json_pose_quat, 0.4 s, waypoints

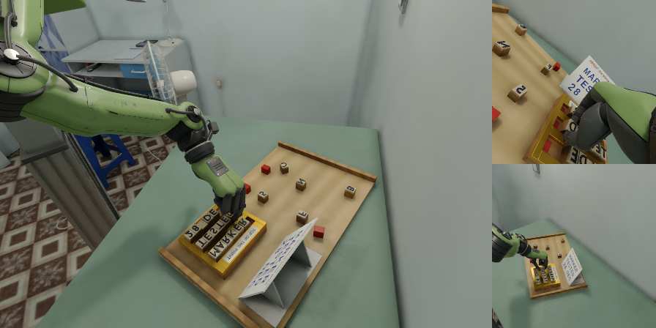R 201 -536 880, -16 -14 -98, 31 -95 8, 8, tips 17 30 124, 16 62 125, 7 45 63, -10 43 56. Base. Camera 46 -919 1361, 37 67 -64, 84 -54 -8
{"arm": {"position": [0.201, -0.536, 0.880], "rotation": [0.055, 0.983, 0.154, -0.088], "gripper": 0.008, "thumb": [0.017, 0.030, 0.124], "index": [0.016, 0.062, 0.125], "middle": [0.007, 0.045, 0.063], "ring": [-0.010, 0.043, 0.056]}, "base": [0.000, 0.000, 0.000]}

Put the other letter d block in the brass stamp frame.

{"arm": {"position": [0.200, -0.538, 0.878], "rotation": [0.056, 0.982, 0.154, -0.088], "gripper": 0.000, "thumb": [0.018, 0.045, 0.120], "index": [0.018, 0.045, 0.120]}}
